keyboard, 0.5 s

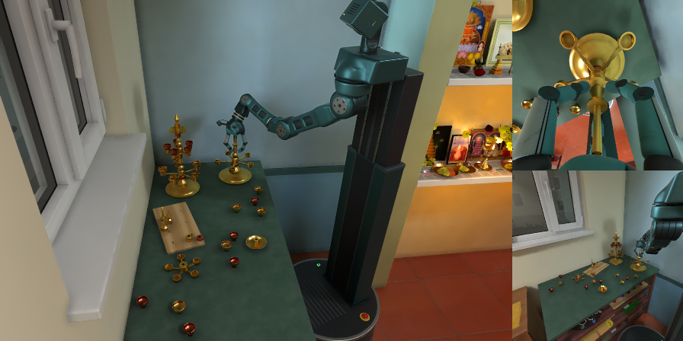R -76 853 1626, 1 100 0, 82 -1 57, 30, tips 0 -24 152, 20 12 152, -20 11 152. Base. Camera 1019, 2 51 86, 100 -3 0

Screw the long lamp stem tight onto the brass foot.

> q18 x23 thumb 0 5 -2 index -5 -3 -2 middle 5 -3 -2
